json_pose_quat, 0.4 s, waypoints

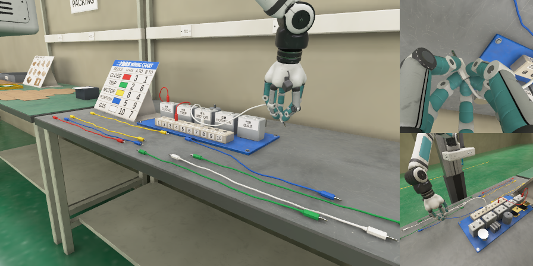R 640 -426 146, 22 12 -97, 51 83 22, 12, tips 0 -25 145, 12 -4 147, 6 7 143, -5 7 144, -10 -5 146. Camera -80 -672 302, 77 57 -29, 59 -80 2
{"arm": {"position": [0.640, -0.426, 0.146], "rotation": [0.088, 0.273, 0.954, 0.090], "gripper": 0.012, "thumb": [0.000, -0.025, 0.145], "index": [0.012, -0.004, 0.147], "middle": [0.006, 0.007, 0.143], "ring": [-0.005, 0.007, 0.144], "little": [-0.010, -0.005, 0.146]}}

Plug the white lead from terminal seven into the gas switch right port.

{"arm": {"position": [0.686, -0.374, 0.181], "rotation": [0.142, 0.330, 0.907, 0.221], "gripper": 0.014, "thumb": [0.000, -0.004, 0.133], "index": [-0.022, 0.007, 0.119], "middle": [-0.011, -0.016, 0.121], "ring": [0.013, -0.018, 0.120], "little": [0.021, 0.007, 0.119]}}
